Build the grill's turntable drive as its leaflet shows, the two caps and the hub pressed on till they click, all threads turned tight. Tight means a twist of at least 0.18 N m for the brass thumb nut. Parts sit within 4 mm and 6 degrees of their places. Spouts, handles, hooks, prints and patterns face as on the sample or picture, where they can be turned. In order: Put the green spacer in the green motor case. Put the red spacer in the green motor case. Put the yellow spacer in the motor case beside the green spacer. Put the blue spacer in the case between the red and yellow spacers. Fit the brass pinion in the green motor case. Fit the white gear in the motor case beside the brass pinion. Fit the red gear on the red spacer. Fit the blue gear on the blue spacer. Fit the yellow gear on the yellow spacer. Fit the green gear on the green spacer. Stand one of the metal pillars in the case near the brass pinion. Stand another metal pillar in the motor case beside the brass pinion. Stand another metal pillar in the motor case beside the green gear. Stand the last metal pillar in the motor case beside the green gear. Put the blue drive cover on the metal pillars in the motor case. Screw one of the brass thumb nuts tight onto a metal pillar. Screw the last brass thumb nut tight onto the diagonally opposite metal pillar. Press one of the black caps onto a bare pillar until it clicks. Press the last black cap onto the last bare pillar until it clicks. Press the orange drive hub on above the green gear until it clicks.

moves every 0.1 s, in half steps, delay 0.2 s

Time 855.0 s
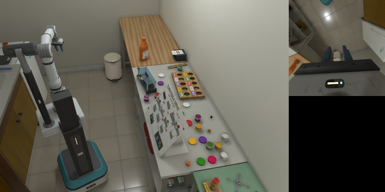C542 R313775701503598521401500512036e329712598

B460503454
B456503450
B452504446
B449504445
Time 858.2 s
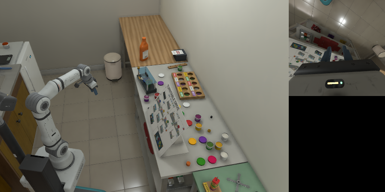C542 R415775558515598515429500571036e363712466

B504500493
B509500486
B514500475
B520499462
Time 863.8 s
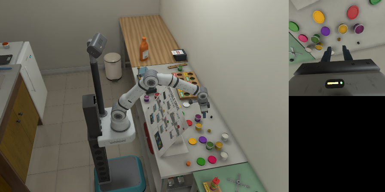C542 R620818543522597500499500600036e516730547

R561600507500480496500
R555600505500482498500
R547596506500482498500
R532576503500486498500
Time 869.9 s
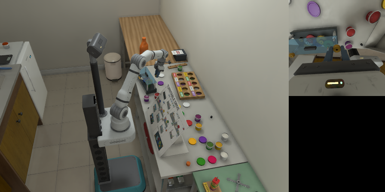C542 R531819668478597491539500408025e494733600

R496504502
hold
R500500500500500500500
hold
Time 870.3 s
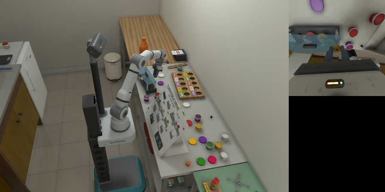C542 R529821669478597489544500410025e492734602

hold
hold
hold
R502514500
R502528498
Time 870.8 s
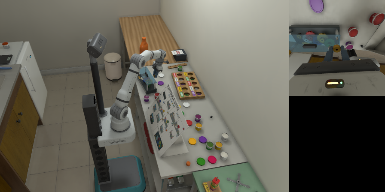C542 R529821669478597489544500410025e492734602

R504538498
R504538500
R502532500
R500524500
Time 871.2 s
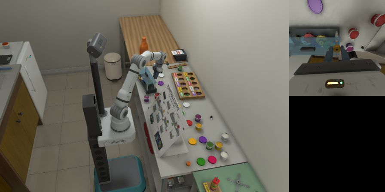C542 R530826669478597489544500410025e493735603

R500518500
R500516498
R498516500
R498512500
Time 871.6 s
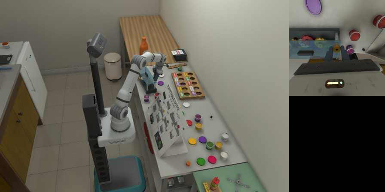C542 R530831669479597489544500410025e494736605

R498508498
hold
hold
R500500500500500500500
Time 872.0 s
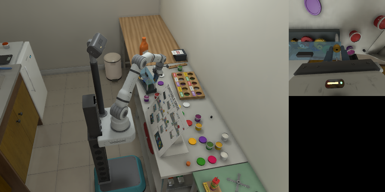C542 R530833669479597489544500410025e495737605

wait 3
R500500500500500500510
R500500500500500500509
hold
hold
R500502500502498498500
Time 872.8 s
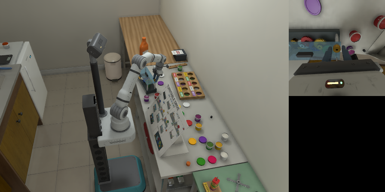C542 R530833669479597489544500410034e495737605

R498506500505490492500
R498508498509482485500
R500508500512474479500
R502506500514472477500
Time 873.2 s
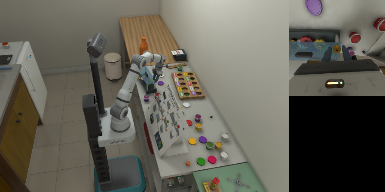C542 R530834669482598491548500412034e494736605

R502504502514474479500
R502502500513480485500
R500502500507484491500
R500500500502486496500
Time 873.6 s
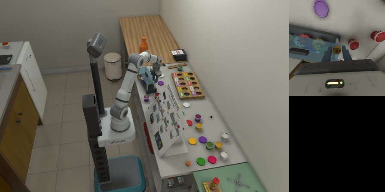C542 R530835669498600498563500422034e489732601

R500500502500486500500
R500498502500488500500
hold
hold
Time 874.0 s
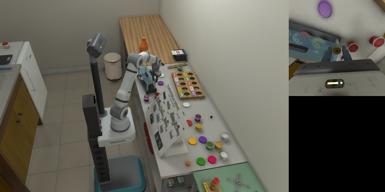C542 R531835669500600500570500429034e488730600

hold
R500500498500530500487
R500500498500562502500
R500500500500596502500
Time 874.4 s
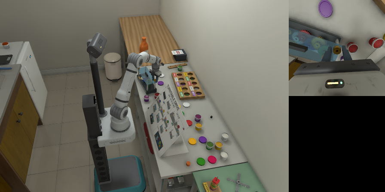C542 R531835669500600500571500429034e488730600

R500500500500614500500
R502500500500626500500
R502500500500628502500
R502500500500628502500
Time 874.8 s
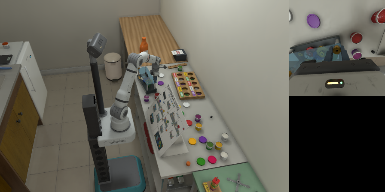C542 R530835669500600500511500401024e488730600

R502500498500628502500
R502500498502628502500
R502500498502628502500
R500500498502628502500
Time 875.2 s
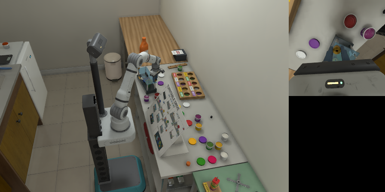C542 R530835670500600500430500428024e488731600

R500500496500628502500
R500500496500628502500
R500500496502630502500
R498500496502630502500
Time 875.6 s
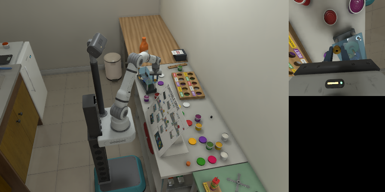C542 R531835670500600500400500508024e488731600

R498500496502628502500
R498500496502628502500
R496500498502628502500
R496500498502628502500
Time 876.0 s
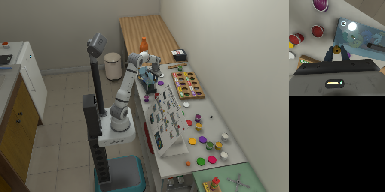C542 R531835669501600499443501582024e488731600

R496500498504628502500
R496500498504628502500
R496500500504628502500
R496500500504628502500
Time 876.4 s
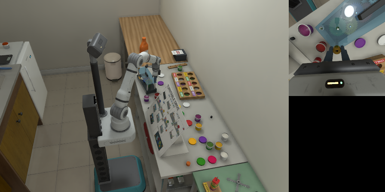C542 R531835669501600499528501596024e488731600

R496500500504628502500
R496500502502628500500
R498500502502626500500
R498500502502610500500
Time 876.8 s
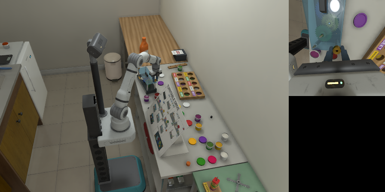C542 R531835669500600499592500540024e488731600

R498500502502586500500
R498500502502550500500
hold
hold
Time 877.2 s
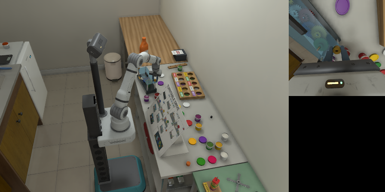C542 R531835669500600499596500472024e488731600

hold
R500500502502470500510
R500500502502438500509
R500500502502404500500
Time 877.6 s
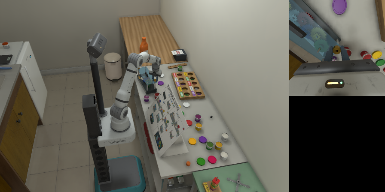C542 R531835669500600499595500469024e488731600

R500500502502384500500
R498500502502374500500
R498500502502372500500
R498500502502372500500
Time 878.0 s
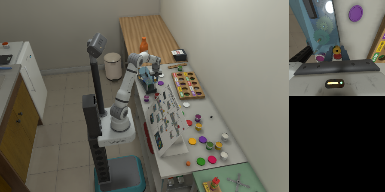C542 R531835669500600499594500535024e488731600

R500500500500372498500
R500500498500372498500
R500500500500370498500
R500498500500372500500
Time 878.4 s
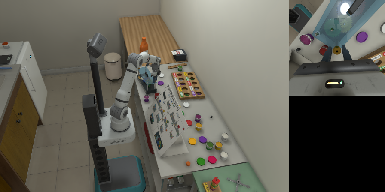C542 R531835669500600500532500595033e488731600

R500498500500372500500
R500500500500372500500
R500500500500372498500
R500500500500372498500
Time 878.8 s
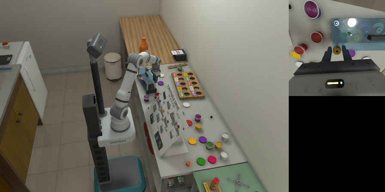C542 R531835669500600500447499585033e488730600

R500500500500372498500
R500500500498372498500
R500498500498372498500
R498498500500372498500
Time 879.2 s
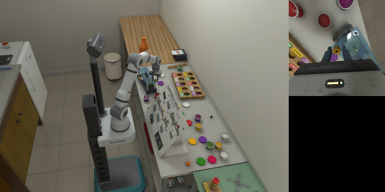C542 R531835669500600500401500513033e488730600

R500500498500372500500
R500500498500372500500
R500500500500372498500
R500498500500372498500
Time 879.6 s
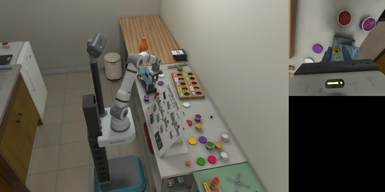C542 R531835669500600500427500432033e488730600

R500498500500370498500
R500500500500372500500
R500500500500376500500
R500500500500392498500
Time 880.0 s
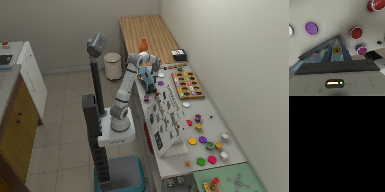C542 R531835669500600500507500400033e488730600

R500498500500414498500
R498500500500450500500
R500500500500480500500
hold
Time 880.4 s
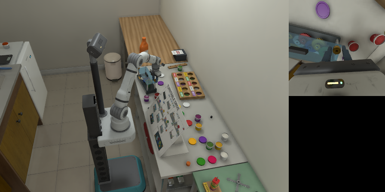C542 R531835669500600500569500427033e488730600

hold
hold
R500500500500530500488
R500500500500562500500
R500500500500594502500
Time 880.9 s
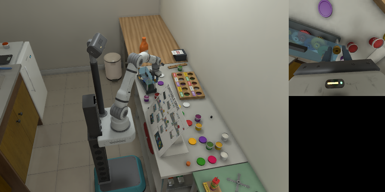C542 R531835669500600500571500430033e488730600

R500498500500614502500
R500498500500626502500
R500498500500628502500
R500500500502628502500
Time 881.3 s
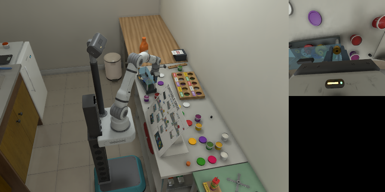C542 R531835669500600500522500402025e488731600

R500500498502628502500
R500500498502628502500
R500500498502628502500
R500500498502630502500
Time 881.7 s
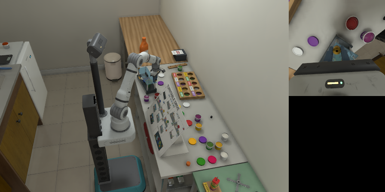C542 R531835669500600500439500421024e488731600

R500500498502630502500
R500500498502628502500
R498500498502628502500
R498500498502628502500
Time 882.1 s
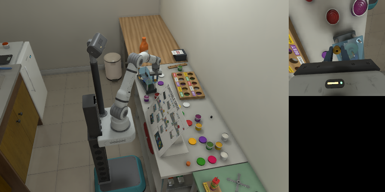C542 R531835669500600500400500498024e488731600

R498500498502628502500
R498500498502628502500
R498500498502628502500
R498500498502628502500
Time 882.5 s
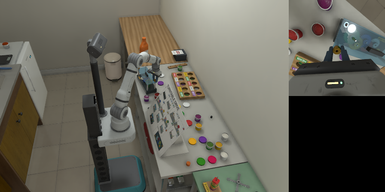C542 R531835669501600499434501575024e488731600

R498500498504628502500
R498500500504630502500
R498500500504630502500
R498500500502628500500
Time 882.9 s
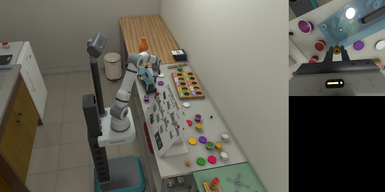C542 R531835669500600499516501599024e488731600

R498500500502628500500
R498500500502628500500
R498500500502626500500
R498500500502608500500
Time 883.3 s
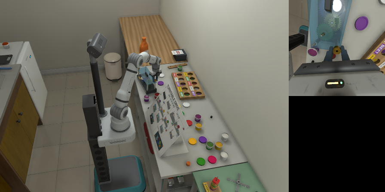C542 R531836669500600499587501550024e488731600

R498500500502586500500
R500500500502550500500
hold
hold
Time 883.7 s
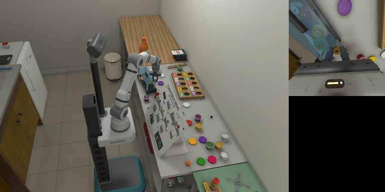C542 R531836669500600499597500477024e488731600

hold
R500500500502472500510
R500498500502438500509
R500498500502404498500
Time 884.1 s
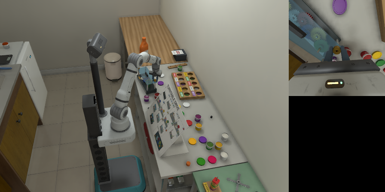C542 R531836669500600499595500469024e488731600

R500498500502386498500
R498500500500374500500
R500500502500372500500
R500500502500372500500
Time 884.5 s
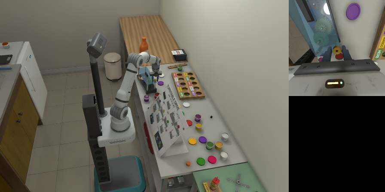C542 R531835669500600500597500525033e488730600

R500498500500372498500
R500498498500372498500
R500500500500372498500
R500500500500372500500
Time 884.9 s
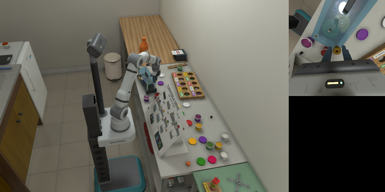C542 R531835669500600500542500591033e488731600

R500500500498372500500
R500498500500372498500
R500500500500372498500
R498500500500372498500
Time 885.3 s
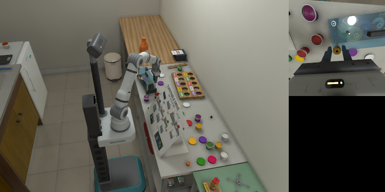C542 R531835669500600500457500590033e488731600

R500500500498372498500
R500498500500372498500
R500498500500372500500
R500500498500372500500
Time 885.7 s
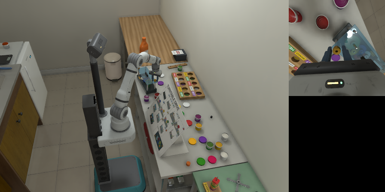C542 R531835669500600500403500524033e488730600

R500500500498372498500
R500500500500372498500
R500498500500370498500
R500500498500372498500
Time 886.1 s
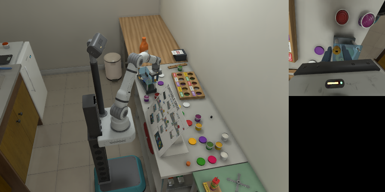C542 R531835669500600500420500440033e488731600

R500500500500372498500
R498500500500372500500
R500498500500374500500
R500498500500392498500
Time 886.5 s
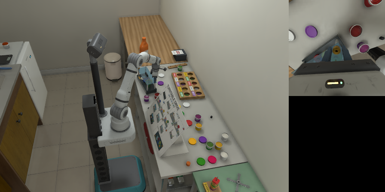C542 R531835669500600500495500400033e488730600

R500498500500414498500
R500500500500450500500
R500500500500480500500
hold
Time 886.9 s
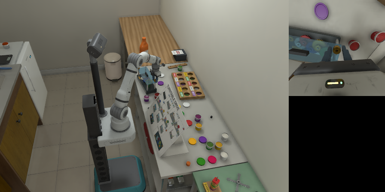C542 R531835669500600500565500424033e488730600

hold
hold
hold
R500500500500528500488
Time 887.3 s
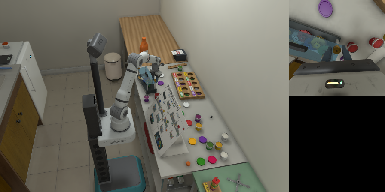C542 R530835669500600500572500430033e488730600

R500500500500558500500
R500500500500588502500
R500500500500606502500
R500500500500616502500
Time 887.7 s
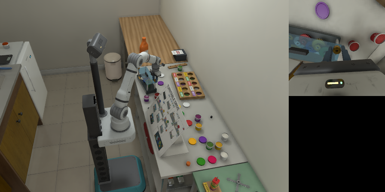C542 R531835669500600500558500418025e488730600

R500500500500620502500
R500500500500620502500
R500500498502620502500
R500500498502618502500
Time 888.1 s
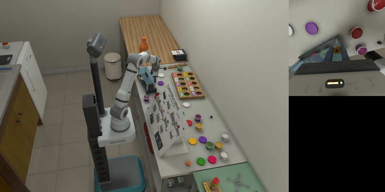C542 R531835669500600500485500401024e488731600

R500500498502620502500
R500500498502620502500
R500500498502620502500
R500500498502618502500
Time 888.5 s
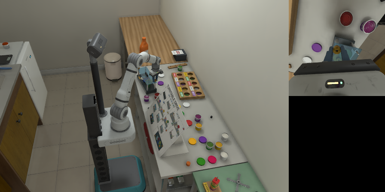C542 R531835669500600500418500443024e488731600

R500500498502618502500
R498500498502620502500
R498500498502620502500
R498500498502620502500
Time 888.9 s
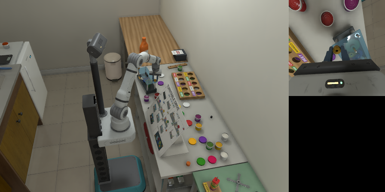C542 R531835669500600500402500521024e488731600

R498500498502618502500
R498500498502618502500
R498500498502620502500
R498500498502620502500
